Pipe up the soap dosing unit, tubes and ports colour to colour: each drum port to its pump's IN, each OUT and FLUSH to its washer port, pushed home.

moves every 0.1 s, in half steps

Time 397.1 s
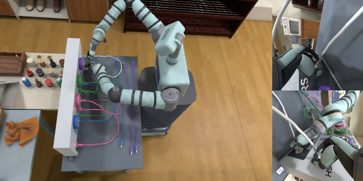C564 R454804455443582497505500400001t515529590i515546592m506537559e522726518 L454833448442582497505500400000t516471590i518454592m505463559e508765366

R482496498m500500497 L485498495e500486519
R476498498m500500497 L481500494m500500497e501484521
R475500496 L476502494e502492516
R473502497 L476502492e501496515
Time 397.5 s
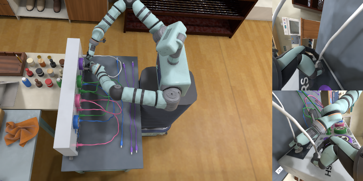C564 R453804455443582497505500400000t517529590i516546591m506537555e521728517 L453833448442582498504500400000t517471589i519454591m505463556e508763369

R472504499m500500498 L474502492t499491497m500500498e502496512
R471502502 L475502494e502496512
R472502504 L475502494e501496508
R475500502 Lm500499499e499496504
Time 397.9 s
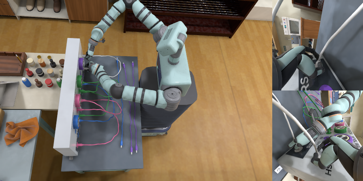C564 R451805455443582497505500400000t516529589i516546591m506537553e520729516 L451833448442582498504500400000t518471589i519454591m505463554e509763371

R477498502 L481500490
R477498500
hold
hold
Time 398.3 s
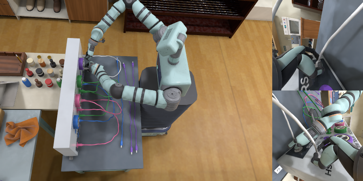C564 R451804455443582497505500400000t516529589i516546591m506537553e520729516 L451833448442582498504500400000t518471589i519453591m505462553e509762371

R492498501t499508497i501491496m500501500 L495500491i498509496
R505496502t499505499i501495498m500500502 L506498494t499499506i497503504m500501502
R506496500t498497501i499504499m500500505 L506498494t498517515i497487514m500501506
Rt499492502i499510500m500499507 L504496492t496533514i496464513
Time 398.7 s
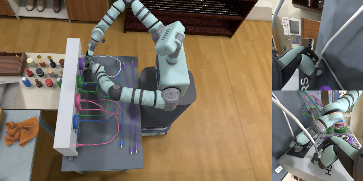C564 R451804455443582497505500400000t516529590i516547591m506537555e521727517 L453833448443582498504500400003t516474597i516454596m505463556e508763368

R506494498t498490502i498511500m500499506 L499496492t498532508i497461510m500500505
R510490499t499493501m500500505 L508492499t498520501i498474499m500500504
R519482500t500497499 L519482500t499509499i499492498m500500503
R523476500501502502500 L528472494500498500500
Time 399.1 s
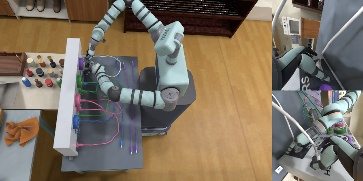C564 R453803455443582497505500400014t514521591i514558591m506536562e523725518 L453832447442582497505500400054t513505605i513414605m505463561e508762366

R525480506503510501500 L535452475500490500500
R523486511502518499500 L540432452498478501500
R522488513501522502500 L543424442498474501500
R522488515501524502500 L543422442498474501500
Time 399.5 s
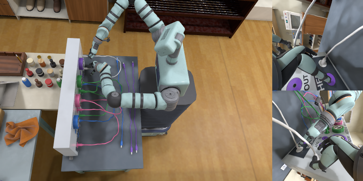C564 R458800458442581505493501400015t514521590i514558591m506537563e527718517 L461819439443581489518500402055t513506605i512414605m505463562e507756354

R521486518503524501500 L541420443498472501500
R521486518503524501500e514468485 L543422442498472501500e511438460
R521486518501524502500e515482499 L542424438498472501500
R521486518503524501500e513492508 L540428435498472501500
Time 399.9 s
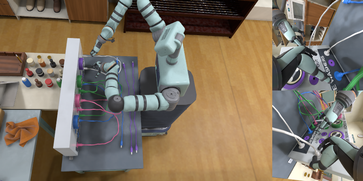C564 R462798463443581516474501403015t514521590i514558591m506537563e531711515 L470802426445580477538500407055t513506604i512414605m505463562e510744344

R521488516503524501500e512494509 L539444424496470501500
R521490516503524501500e511496507 L537462414496468499500
R521490516503524501500e510496505 L532480406497470499500
R521490512501524502500e508498506 L526496399498472501500
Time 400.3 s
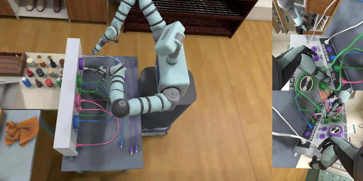C564 R467796467446580527457502410015t514521590i514558591m506537563e534710518 L478794407451580465557499418055t513506604i512414605m505463562e515734333

R520490510501524502500e505502509 L525504398498472501500
R520492510503524501500e501508510 L523506398496470499500
R522494507503524501500e496510508 L519506398496470499500
R524498506501524502500e494512506 L514508397497470499500
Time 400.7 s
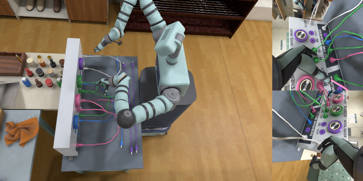C564 R471795470452579538441502419015t514521590i514558591m506537563e535711520 L482795385459579454573499432055t513506604i512414605m505463562e522732319

R523498505501524502500e491514503 L509508395498472501500
R522500503503524501500e487514498 L505508394496472501500
R521500499503524501500e481516494 L503508395496470499500
R520502497501522502500e480514490 L503506397498470501500
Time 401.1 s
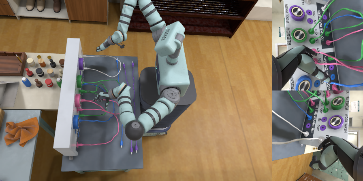C564 R476795471459578547427502432015t514521590i514558591m506537563e533714521 L484797361469578445586498449055t513506604i512414605m505463562e533733306

R520502497501522502500e476514485 L508506397498472501500
R521504494501524502500e472514480 L513506400496472501500
R525506493501524502500e469512473 L517504400496472501500
R527508492503524501500e468506465 L522506401498474501500
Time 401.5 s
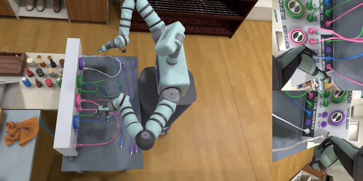C564 R481797470467577554416502446015t515521590i514558591m506537563e527717517 L486799338481577439595499468055t513506604i512414605m505463562e546734295

R526508491503524501500e467498455 L531506402498474501500
R528510488503524501500e467490444 L538504405498474501500
R528508490501524502500 L547504411498474501500
R528510490501524502500 L552504413496476501500
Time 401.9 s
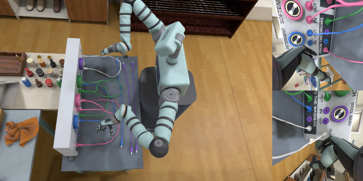C564 R487800468476576560407501462015t515521590i514558591m506537563e521715506 L495801317493576436599499487055t513506604i512414605m505463562e563735288

R526510491501524502500 L547502411497476503500
R523510492503522501500 L538504416499476503500
R515504495503514501500 L522502450498484501500
L507498485
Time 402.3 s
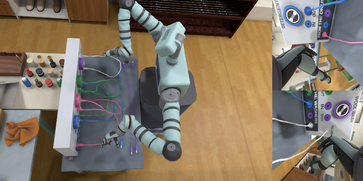C564 R492802465485575564403500476015t515521590i514558591m506537563e517714494 L503802300502576435600500503055t513506604i512414605m505463562e576736285

hold
hold
hold
L503496501
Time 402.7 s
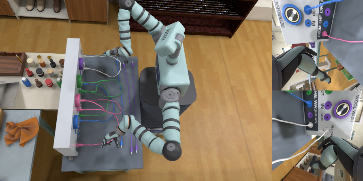C564 R491802466485575564403500477015t515521590i514558591m506537563e517713494 L503802300502575434600500503055t513506604i512414605m505463562e576736285

R503498501 L503496501
L501494504
hold
hold
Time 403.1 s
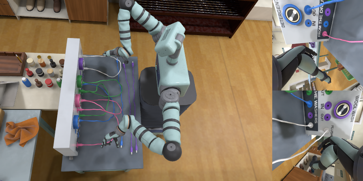C564 R492802466485575564403500477015t515521590i514558591m506537563e517714494 L503802300502575434600500503055t513506604i512414605m505463562e576736285

hold
hold
R503490501 L503490501
R503476501e508478499 L503476501e502486499
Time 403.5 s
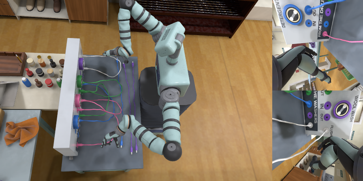C564 R492801466485575564403501477015t515521590i514558591m506537563e517713494 L503801300502575434600500503055t513506604i512414605m505463562e577736285

R503460503498500501500e514460497 L503458503e504476499
R505450502e516450496 L505448502e503468497
R505454502e513454495 L505452502e501470497
R501460502e509462495 L501460502e499478496
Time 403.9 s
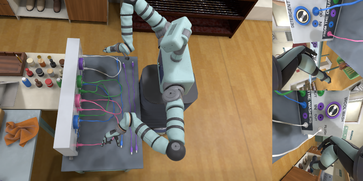C564 R492790466485576564403500477015t515521590i514558591m506537563e521702494 L503790300502575434600500503055t513506604i512414605m505463562e578729285

R498474501e500472494 L498474501e496488495
R498492501e496490495 Le497500497
Re497502499 L499500503
hold
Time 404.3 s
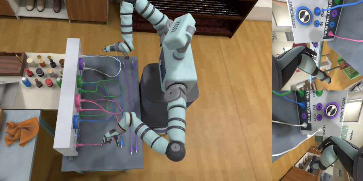C564 R491789465485576564403500477015t515521590i514558591m506537563e521699493 L502789300502575434600500503055t513506604i512414605m505463562e578728284

R501494504500500500500
R503496503
R505502509 L508500504
R508528535 L517526505
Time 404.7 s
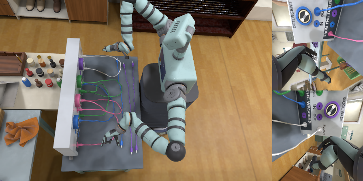C564 R492790467485576564403500477015t515521590i514558591m506537563e521699493 L503790300502575434600500503055t513506604i512414605m505463562e578728284

R508556559e485566565 L526552508
R509572561e483596583 L527564510
R511580554e486602569 L526564512
R523582534 L527564511
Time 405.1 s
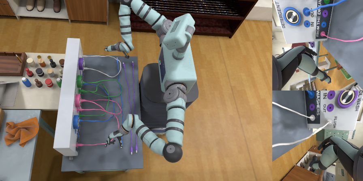C564 R494807479485576564403501477015t514521590i514558591m506537563e518717508 L509805302502575434600500503055t513506604i512414605m505463562e576734284

R536582517e483596519 L529564509
R547580507e487602517 L531564504
R556578503e493606511 L536560504
R565572502e504608511 L540552505
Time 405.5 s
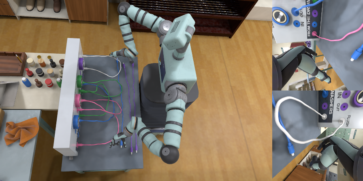C564 R503823480485575564403500477015t515521590i514558591m506537563e515739510 L515818303502575434600500503055t513506604i512414605m505463562e575742283

R570568505e517610517 L544548503
R575562501e513598500 L545540501
R571554491e508584482 L546536498
R551532471e505568473 L547532496
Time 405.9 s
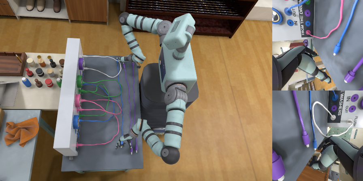C564 R518838480485576564403500477015t514521590i514558591m506537563e517762510 L524828303502575434600500503055t513506604i512414605m505463562e577747283

R528514454e500554466 L549530495
R514504444e496542459 L549532495
R507498449e493528458 L545526495
R504496471e497514474 L527514499
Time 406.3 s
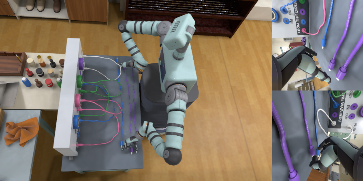C564 R522840469485575564403500477015t515520590i514558591m506537563e517771502 L535835302502575434600500503055t513506604i512414605m505463562e581750282

hold
hold
R501498502
L503496501
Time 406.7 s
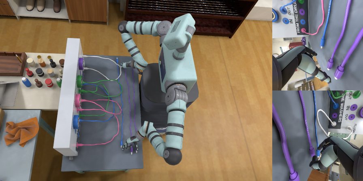C564 R522840467485576564403500477015t515520590i514558591m506537563e517772501 L536836302502575434600500503055t513506604i512414605m505463562e581751282

L499498503
L485506505
L476516509
L483522506
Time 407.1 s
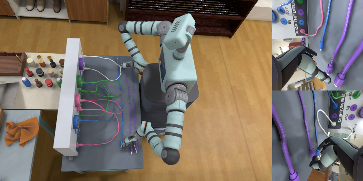C564 R522840467485576564403500477015t515520590i514558591m506537563e517772501 L532839303502575434600500503055t513506604i512414605m505463562e579754283

L495522504
L501516504
L503506501
L501500502
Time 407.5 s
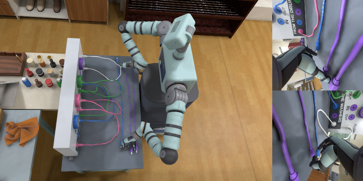C564 R522840467485576564403500477015t515520590i514558591m506537563e517772501 L532842303502575434600500503055t513506604i512414605m505463562e578757283

L496498501
L487498500
L479496501
L477496502
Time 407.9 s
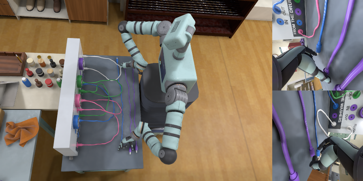C564 R522840467485576564403500477015t515520590i514558591m506537563e517772501 L528842303502575434600500503055t513507604i512414605m505463562e577758284

L481496500
L490496501
hold
hold
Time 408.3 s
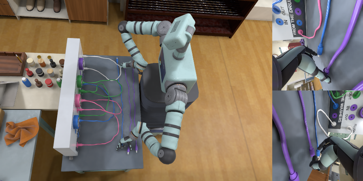C564 R522840467485576564403500477015t515520590i514558591m506537563e517772501 L526842303502575434600500503055t513507604i512414605m505463562e576759284

L503496501i500501500
R503498501 L506492500500502500500t500495499i500506498
R503498501500498500500 L511488500t500491495i500512490
L511492500500504500500t500489489i500513486
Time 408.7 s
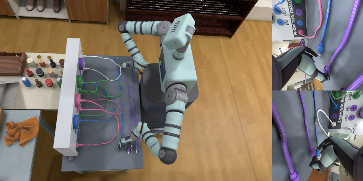C564 R522840467485576564403500476015t515520590i514558591m506537563e517772501 L527842303502575434600500503046t513501604i512423603m505463562e577757284

R502498499 L511498500500504500500t500489487i501510489
R502500499 L513502500500504500500t500489490i501510495
R502502499 L513502500t500489495i501510499
R503504501501498502500 L513502500500504500500t501490498i501505500
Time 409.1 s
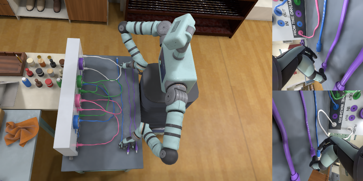C564 R522841467485576564403501476015t515520590i514558591m506537563e517772501 L529842302500576434600500500024t513487591i513437592m505463562e578757283

R503506501 L513504500t501495499i501505499
R502504499 L511504500500504500500
R501504502 L511502500i500503500
R501504502 L513500500500502500500
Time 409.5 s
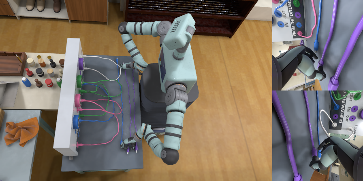C564 R522842467483575564403500475015t515520590i514558591m506537563e517773500 L531844302498576435600500497017t514482590i514442591m505463562e579756283

R503504501 L513498502500504500500t500499500
R503504501 L513498500i500502500
R503504501 L511498500498504501500t500496499i501504498m500500499
R503504501 L509500501t500499500i500501500m500500501
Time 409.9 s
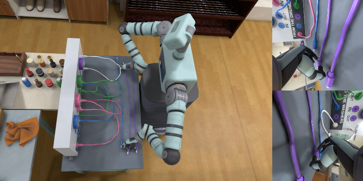C564 R522844467483575564403500475015t515520590i514558591m506537563e518774500 L534844302496575434600500494014t514480590i514444591m505463562e581756283

R503504501 L507500502500502500500t501499500i500498500m500500501
R503504501 L504500501t500500501
R503504501 L503500501
hold
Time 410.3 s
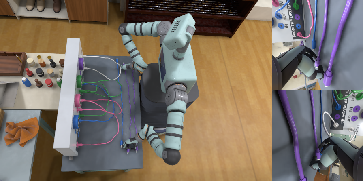C564 R522845467483575564403500475015t514521590i514558591m506537563e518775500 L534845302496575434600500493014t514479591i514442591m505463563e581756283

L501498502
R501498502
Rt500500501
hold
hold
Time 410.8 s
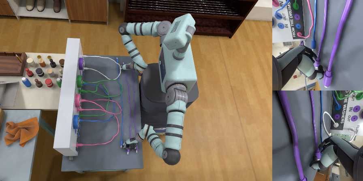C564 R522845467483575564403500475014t514521590i514558591m506537563e518775500 L534845302496575434600500493014t514479591i514442591m505463563e581756283

R501500502t500505500i500495500 L499498503t500495500i500504501
R501502504i501495500 L497500503
Rt501504500i501495500 Lt501495500i501505500
Ri501495500 L501498504i501505500
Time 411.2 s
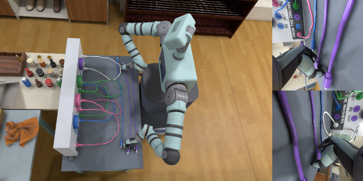C564 R522845467483575564403500475008t514525590i515554591m506537563e518775500 L534845302495575434600500493007t514474591i515446592m505463563e581757283

Rt501501500 Li501505500
Rt501502500i501496500 Li500505500
Rt501503500i501496500 Lt500501499i500502499m500500499
Rt501499500i500500501 Lt501496497i501506496m500500497
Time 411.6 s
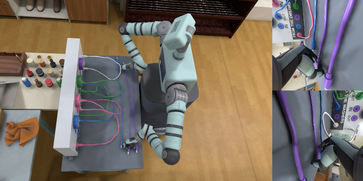C564 R522845467483575564403500475006t514526590i515552591m506537563e518775500 L534845302495575434600500493006t514475591i515449592m505463562e580757283

Rt501503499i500496499m500500499 Lt501491495i502509494
Rt501508496i501492496m500500497 Lt501490495i502509495m500500497
R503494501t502511495i502489495 L501490502t501493498i501507498m500500497
R503484501m500500497 L501480504t501492498i501508497
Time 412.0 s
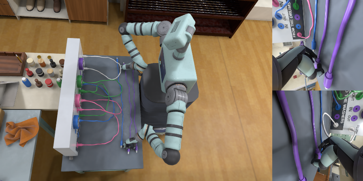C564 R522844467483575564403500475004t514527589i515550591m506537560e518775500 L534844302495575435600500493004t514473590i515450591m505463558e581756283

R504468499t501509496i501491496m500500497 L502466506t501496499i501505498m500500497
R503460497t501505498i501495498 L502460506t501497499
R502474499t501504499m500500497 L503472503m500500497
R502490499500500500500i501495498
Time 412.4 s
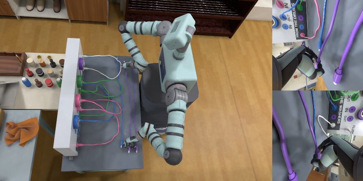C564 R522839466483575564403500475004t515527590i515550591m506537556e517772501 L534838303495575434600500493005t515474590i516450591m505463555e582752282

Rm500500497 L501496502t500496498i500504498m500500498
Rt500505498
R501498502
Rm500501498 Lm500499499
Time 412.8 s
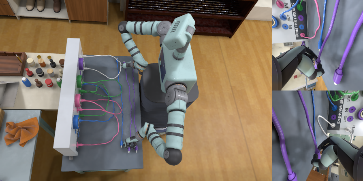C564 R522839466484575564403500475004t515527590i515550591m506537554e517772501 L534838303496575434600500493005t515474590i515450591m505463554e582752282

R499484515 L484478504500504500500
R489460536 L455446504502514499500
R474446546t501506498i501494498e499432551 L434426505503520501500
R453444540t501507497i501493497e500418547 L425420506503520501500i501505498
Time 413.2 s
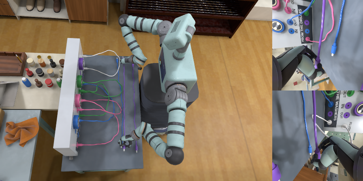C564 R517830473484576563403500475005t515527590i515550591m506538553e517763508 L522827304489576436598500483004t515473589i515451591m505462553e581743282

R435446527t500508497i501492496e501416538 L423422504502522499500t500494498i501506497
R426442512t501510496i502491495e501418527 L422424509503522501500t500495498i501505497
R424436502i502490495e502422518 L428428524503522501500t500495498i501505497
R429428498t501512495i502489494 L434438547503526501500t500494497i501505497
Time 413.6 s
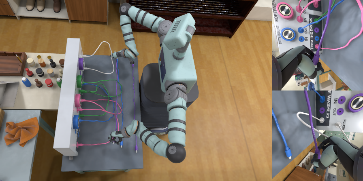C564 R501817475484575564403500475004t515527590i515550591m506538553e517745515 L505811308478577440594500466000t515470589i516454590m505462552e580734283

R440420498t501510496i502490495 L445452571503526501500t500497499i501503499
R451412500t501512495i502489494 L455466588503524501500t500496498i501503498
R460408495 L463476598503524501500t500497499e441530508
R469408486 L468478601503524501500t500493498i500506498
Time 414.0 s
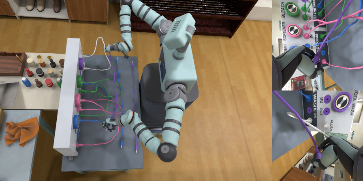C564 R491800474484575564403500475004t515528590i515550591m506538553e520730518 L496805325469578446587501451000t515470589i516454590m505462552e571738284

R477426478500492500500 L473480603504524501500
R487458477500478500500 L475482602504524501500i501506498
R491478476497468499500t501508496i502492496 L478480604503524501500t500493497i501507497
R493488475497464499500t500505498i501495498 L483478606503524501500e429524534
